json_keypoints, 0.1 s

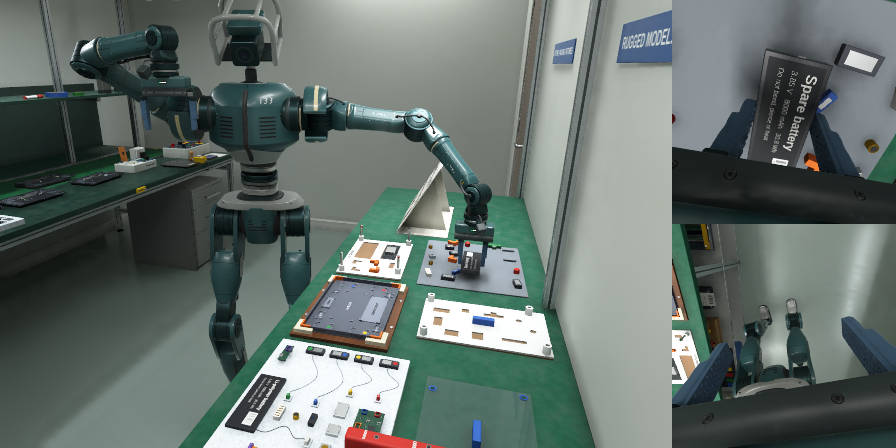R 392 -140 464, 0 0 -100, 0 -100 0, 110. L 276 697 49, 0 1 -100, -29 -96 -1, 55. Base. Camera 1614 321 616, -95 -3 -32, -3 100 0
{"right": {"points": [392.6, -140.4, 584.4, 392.5, -75.4, 464.3, 392.5, -205.4, 464.4]}, "left": {"points": [276.2, 696.0, 169.5, 265.0, 661.0, 49.2, 287.0, 733.0, 49.8]}, "base": [0.0, 0.0, 0.000]}

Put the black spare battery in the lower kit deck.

{"right": {"points": [392.2, -140.6, 584.5, 392.2, -75.6, 464.5, 392.2, -205.6, 464.5]}, "left": {"points": [248.5, 652.6, 183.8, 236.4, 622.9, 63.7, 260.8, 683.6, 64.0]}}
